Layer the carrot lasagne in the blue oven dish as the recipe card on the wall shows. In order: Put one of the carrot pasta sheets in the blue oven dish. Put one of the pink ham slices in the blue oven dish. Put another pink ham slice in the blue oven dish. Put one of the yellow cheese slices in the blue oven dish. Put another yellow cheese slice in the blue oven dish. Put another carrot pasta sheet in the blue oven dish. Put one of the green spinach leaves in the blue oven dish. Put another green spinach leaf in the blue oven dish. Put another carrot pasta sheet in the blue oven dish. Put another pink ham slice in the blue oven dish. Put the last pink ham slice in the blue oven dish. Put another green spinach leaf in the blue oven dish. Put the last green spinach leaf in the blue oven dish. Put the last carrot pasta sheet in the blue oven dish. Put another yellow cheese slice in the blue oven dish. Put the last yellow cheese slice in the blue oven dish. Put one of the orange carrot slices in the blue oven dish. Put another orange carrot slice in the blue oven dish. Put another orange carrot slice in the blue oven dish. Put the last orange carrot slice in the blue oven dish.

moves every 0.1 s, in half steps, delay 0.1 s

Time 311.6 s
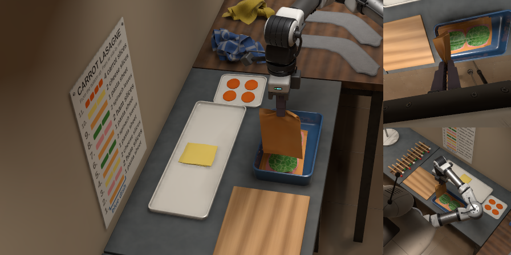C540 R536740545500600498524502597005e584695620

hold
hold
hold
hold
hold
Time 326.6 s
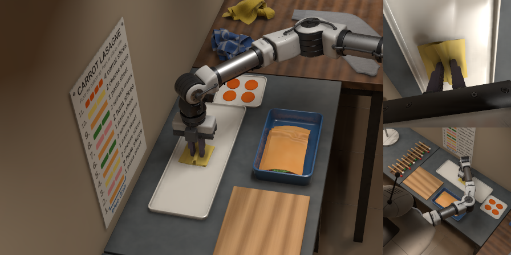C540 R479790569498600500596502473013e562724603

R500508500500500500493
hold
hold
hold
R500508500500500500490
hold
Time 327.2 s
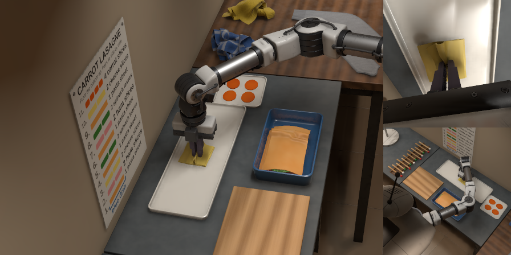C540 R479790569498600500596502473004e562724603

hold
R500504500
R500500500
R500498500
hold
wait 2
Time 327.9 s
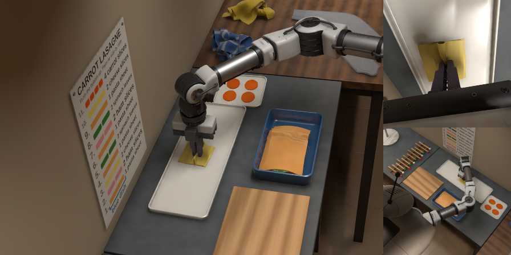C540 R479790569498600500596502473004e562724603

R506474499e503492506
R516446498e510480515
R536422498e519468528
R556418497
R581436504
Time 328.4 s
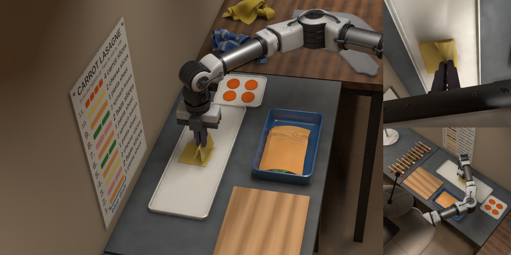C540 R484778568497600501596503473004e564720607

R598462510
R608484513500502498500
R613494515
R615500515
R615500517e587508550
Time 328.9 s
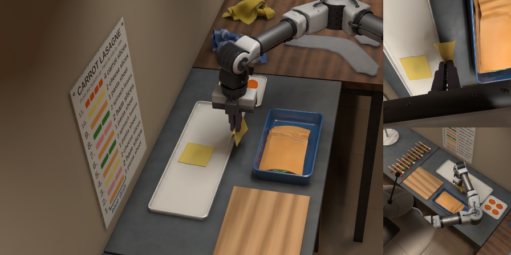C540 R513771571498600501596503472004e586715624

R615502515500502500500e590514544
R615504515e596510541
R608506513
R600514510
R577512507
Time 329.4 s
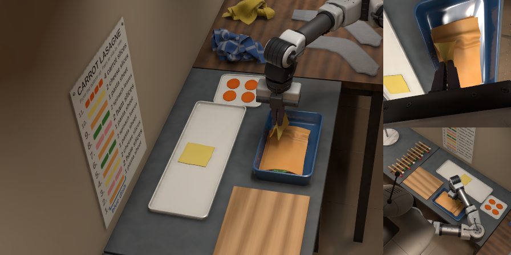C540 R539772573497600501596503471004e605717632

R555510506
R530506502
hold
hold
hold
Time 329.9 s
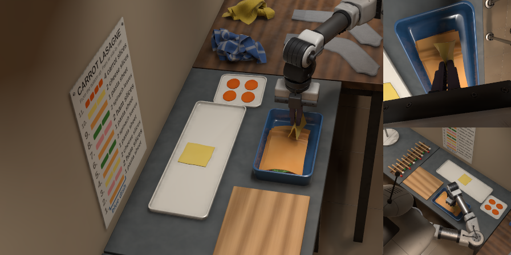C540 R549774574498600501596502471004e615718634

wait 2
R496510500
R490520501
R476520503
R464516506
R461516511
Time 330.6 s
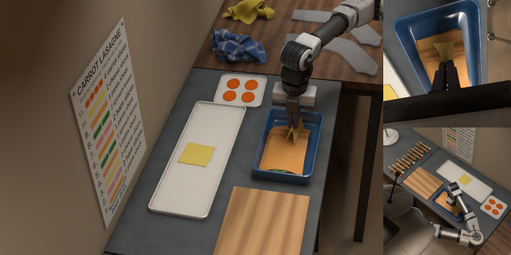C540 R547776574498600501596502471004e614719634

R467518510
R486520504
R506522497
R517520494
R520518496
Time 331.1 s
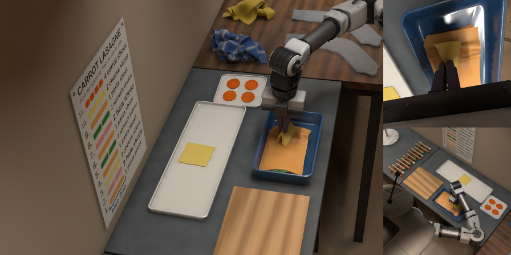C540 R541781576498600501596502471004e610721633

R512526497
R502532500500500500538
R498524500
hold
hold
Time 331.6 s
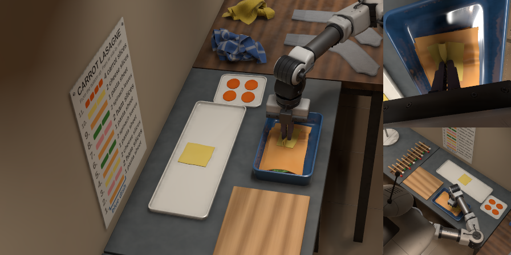C540 R543787575497600501596503471011e612724633

hold
hold
hold
hold
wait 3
R500478500
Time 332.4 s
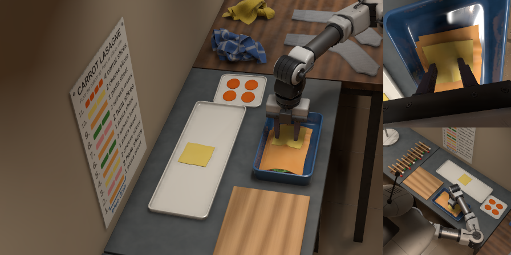C540 R543787575497600501596503471041e612724633

R496450500e496484500
R480440498500502500497e482478498
R461450497
R433472494500502498500
R408488491500504500500
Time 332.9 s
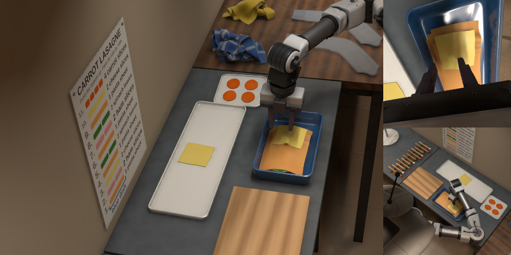C540 R536776575498600501595502470039e605719632

R396498488500504500500
R394500488
R394500488500502500500
R394500488500504502500
R394502488500504502503
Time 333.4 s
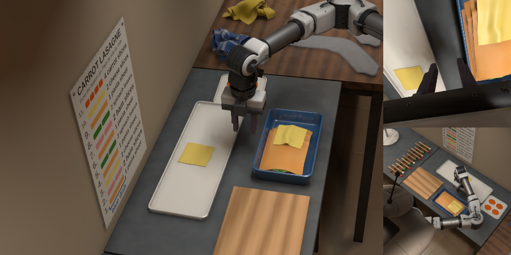C540 R508775572499600500594501467039e583717622

R394502490e423504443
R392502491500502500500
R396502490500504500500
R410500491
R429500492
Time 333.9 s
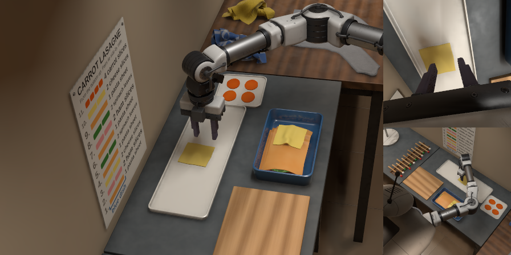C540 R484775570499600500594501465042e567717609

R457500497
hold
hold
R500500500
R500506500
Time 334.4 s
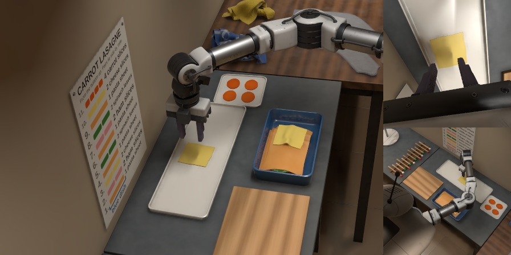C540 R476775570498600500594502465042e560717602

R500528500
R500552502
R498566502
R498566500
R500552500
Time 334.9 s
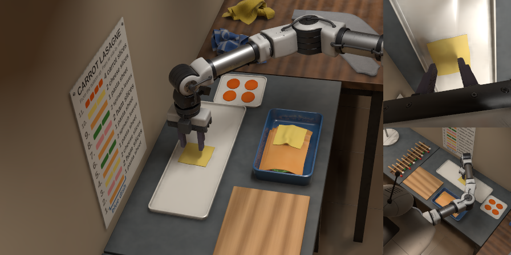C540 R476785570498600500594502465042e560721602

R502536500
R502518500
R502512500500500500497
R500512500502500500490
R502512500502500500490
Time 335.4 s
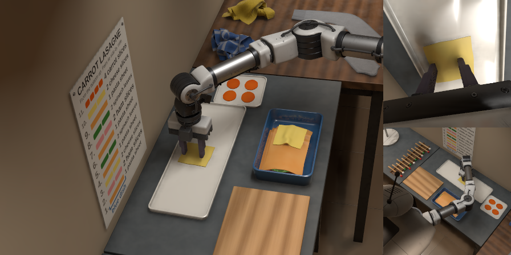C540 R476790570498600500594502465042e560724601

R502512500500500500497
R500512502500500500504
R498512502
hold
hold
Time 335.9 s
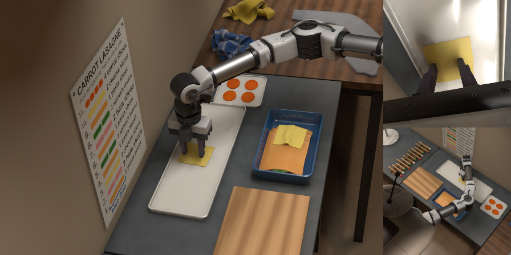C540 R476790570498600500594502465040e560724601

hold
R500510500500500500490
R500510500500500500490
R500510500502500500490
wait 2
R500510502500500500490
R500510502500500500490
R500510502500500500490
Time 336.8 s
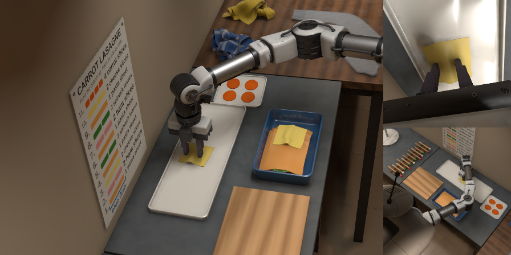C540 R476790570498600501594502465031e560724601

hold
R500510502500500500490
R500510502500500500490
R500510502502500500491
R500510500502500500494
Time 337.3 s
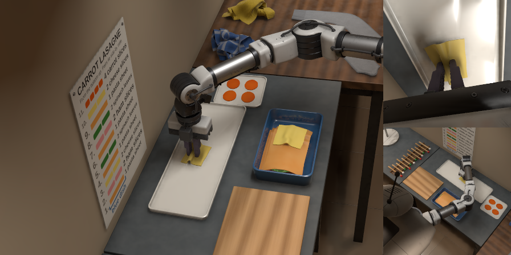C540 R476790570498600500594502465012e560724601

R500510500500500500495
hold
hold
hold
R500504502
R500500500502500500490
